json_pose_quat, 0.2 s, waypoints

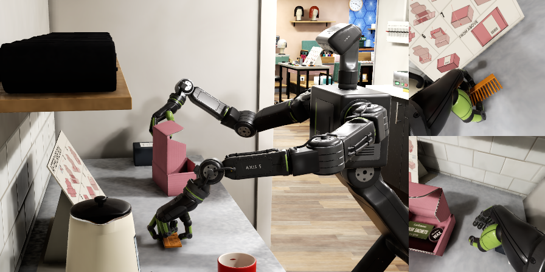R 605 -348 142, -6 46 -88, 100 0 -7, 26, tips 15 27 124, 21 67 126, 4 68 126, -12 68 121, -28 70 109. L 663 371 4, 1 -1 -100, -100 2 -1, 24, tips 16 -20 107, 17 -74 108, 6 -44 65, -9 -41 58, -21 -40 52. Base. Camera 815 1769 576, -17 -97 -20, -99 17 0
{"right": {"position": [0.605, -0.348, 0.142], "rotation": [0.192, -0.691, -0.682, -0.146], "gripper": 0.026, "thumb": [0.015, 0.027, 0.124], "index": [0.021, 0.067, 0.126], "middle": [0.004, 0.068, 0.126], "ring": [-0.012, 0.068, 0.121], "little": [-0.028, 0.070, 0.109]}, "left": {"position": [0.663, 0.371, 0.004], "rotation": [0.001, 0.700, -0.714, 0.006], "gripper": 0.024, "thumb": [0.016, -0.020, 0.107], "index": [0.017, -0.074, 0.108], "middle": [0.006, -0.044, 0.065], "ring": [-0.009, -0.041, 0.058], "little": [-0.021, -0.040, 0.052]}, "base": [0.000, 0.000, 0.000]}

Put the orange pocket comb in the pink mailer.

{"right": {"thumb": [0.015, 0.026, 0.124], "index": [0.021, 0.067, 0.125], "middle": [0.004, 0.068, 0.125]}, "left": {"position": [0.662, 0.371, 0.026], "rotation": [0.001, 0.701, -0.713, 0.006], "gripper": 0.009, "thumb": [0.017, -0.027, 0.105], "index": [0.017, -0.067, 0.106], "middle": [0.006, -0.045, 0.063], "ring": [-0.010, -0.042, 0.057], "little": [-0.021, -0.040, 0.051]}}
